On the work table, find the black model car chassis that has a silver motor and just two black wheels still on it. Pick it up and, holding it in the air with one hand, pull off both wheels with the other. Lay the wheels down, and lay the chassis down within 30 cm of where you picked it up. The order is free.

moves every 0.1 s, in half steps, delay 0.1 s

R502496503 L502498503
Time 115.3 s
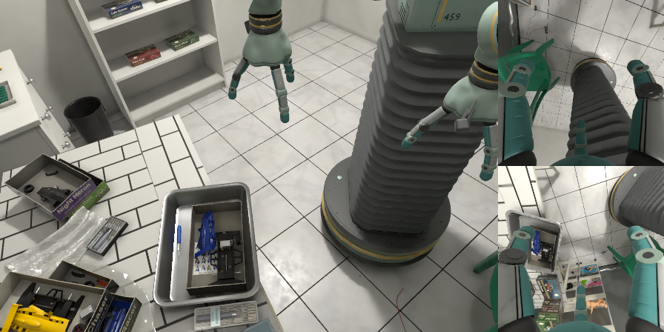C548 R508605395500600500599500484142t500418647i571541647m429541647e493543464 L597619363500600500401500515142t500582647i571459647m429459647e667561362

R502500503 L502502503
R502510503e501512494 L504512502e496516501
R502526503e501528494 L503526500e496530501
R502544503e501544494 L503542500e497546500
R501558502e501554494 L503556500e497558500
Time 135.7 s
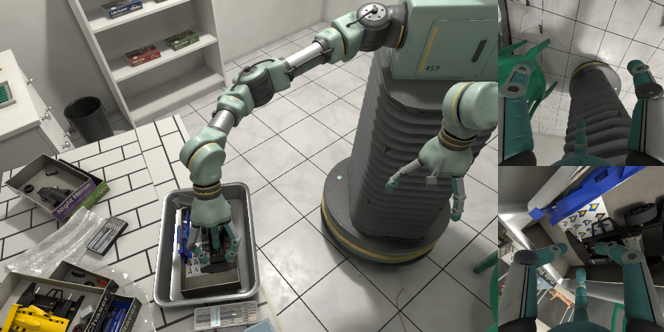C548 R472671335500589454578529556048t500468647i528516647m472516646e499621429 L597654363500600500401500515142t500582647i571459647m429459647e667595362

R485498484495500506500
R480496493
R475494504
R478492507
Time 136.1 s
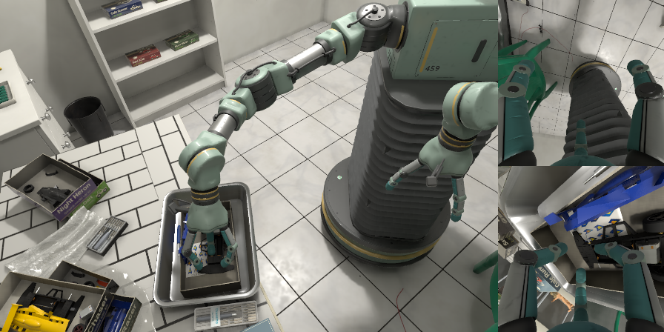C548 R469671332497588452577533555048t500468647i528516647m472516646e500621426 L597654363500600500401500515142t500582647i571459647m429459647e667595362

R485484507
R492474503500498500500
R501468502504492505500
R506470501506484511500
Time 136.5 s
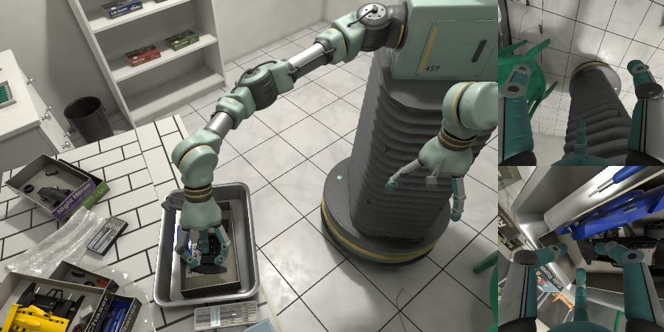C548 R466669333497588452576533556048t500468647i528516647m472516646e501620424 L596654363500600500401500515142t500582647i571459647m429459647e667595362

R507476502509474516500
R505486504511468521500
R505490504513462523500
R504494505514460525500
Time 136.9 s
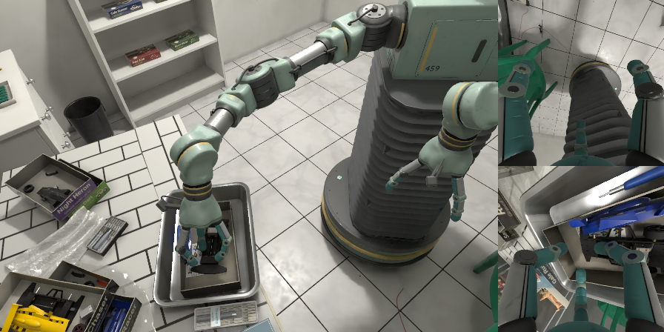C548 R467666333496590456565536567048t500468647i528516647m472516646e502617422 L597654363500600500401500515142t500582647i571459647m429459647e667595362

R504494505515460526500
R504494505515460526500
R505494504515458526500
R504496505515460526500
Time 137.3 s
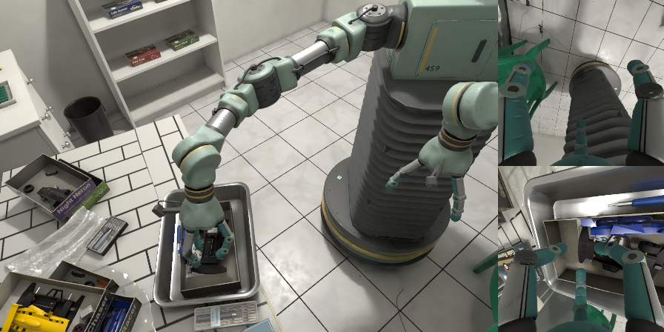C548 R467666333492592462542537583048t500468647i528516647m472516646e503615419 L597654363500600500401500515142t500582647i571459647m429459647e667595362

R504496505514466522500
R504496505511472517500
hold
hold
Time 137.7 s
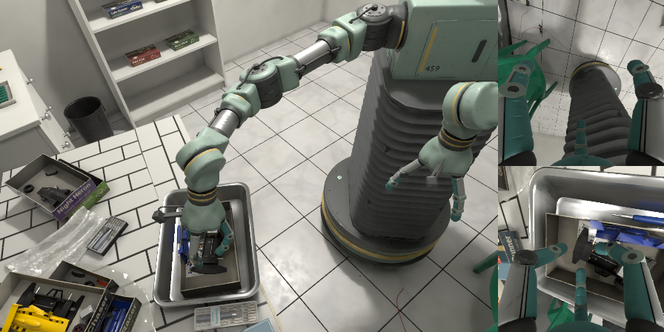C548 R467666334488594468522534591048t500468647i528516647m472516646e504613417 L597654363500600500401500515142t500582647i571459647m429459647e667595362

hold
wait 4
R505494504
hold
hold
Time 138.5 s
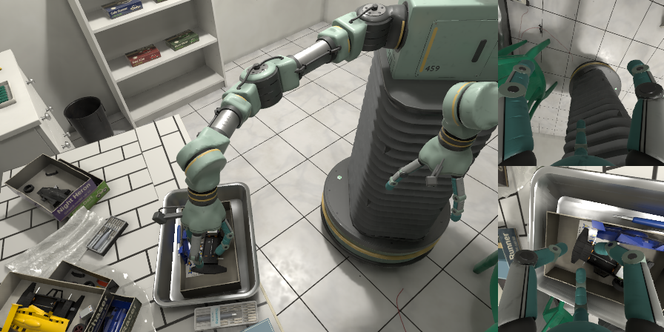C548 R467666334488594468519534592048t500468647i528516647m472516646e504613417 L597654363500600500401500515142t500582647i571459647m429459647e667595362

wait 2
R504502505501496502500
R504506505501494502500
R504510505502492503500
R504510505502490503500
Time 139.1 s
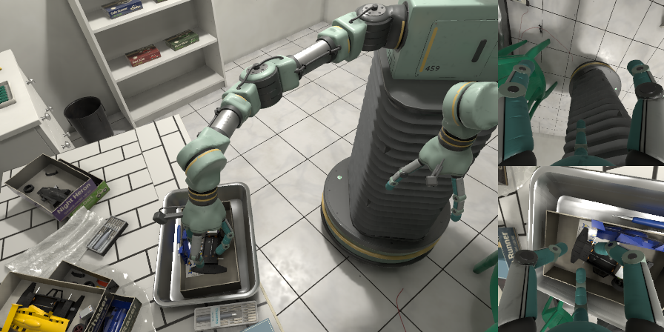C548 R467667334488594468518534592048t500468647i528516647m472516646e504613417 L597654363500600500401500515142t500582647i571459647m429459647e667595362

R504512505502490503500
R504512505501490502500
R504512505501492502500
R504512505501494502500
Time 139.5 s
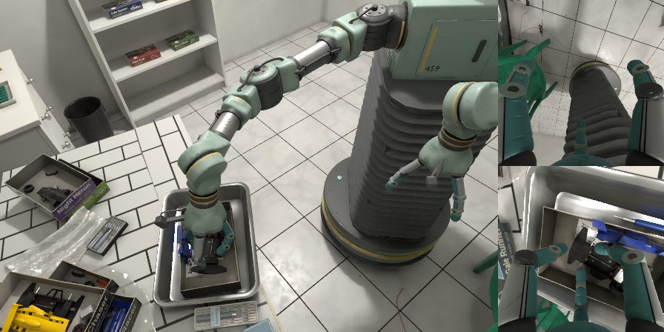C548 R467669334488594469512533594048t500468647i528516647m472516646e504614417 L597654363500600500401500515142t500582647i571459647m429459647e667595362

R504512505
R504512505
R504510505500498500500
R504510505
